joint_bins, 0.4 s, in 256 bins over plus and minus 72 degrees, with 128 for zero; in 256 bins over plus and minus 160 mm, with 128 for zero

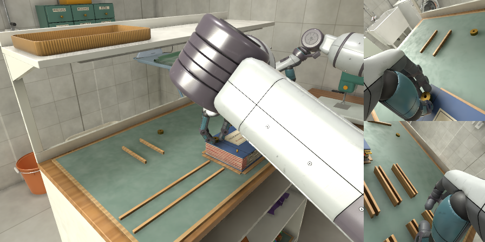R joints 129 51 -79 62 105 -70 -33, 928 -432 125, 0 0 -100, 75 66 0, 14, tips 24 34 133, 26 82 135, 9 54 93. L joints 152 10 -118 83 92 -98 133, 823 7 88, -1 0 -100, -36 -93 0, 15, tips 22 -40 153, 34 -76 154, 9 -75 154. Torso joints 285. Base. Camera 236 527 519, 76 -49 -43, -55 -83 -2

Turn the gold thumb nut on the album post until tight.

128 128 128 128 128 128 128 29 128 128 128 128 128 128 128 128 128 129 147 132 152 101 165 73 0 128 126 128 128 131 128 128 129 128 129 128 128 128
